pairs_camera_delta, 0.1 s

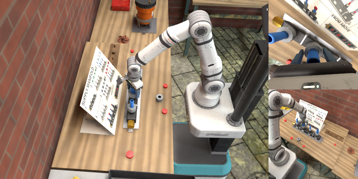R -5 14 1491, -2 62 78, -58 -64 50, 68. Base. Camera 1276, 1 -63 -78

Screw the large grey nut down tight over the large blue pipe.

position x=+0 y=+0 z=+0 rotation rx=+0.7 ry=-17.7 rz=-22.2 | base forward=+0 left=+0 turn_left=+0.0
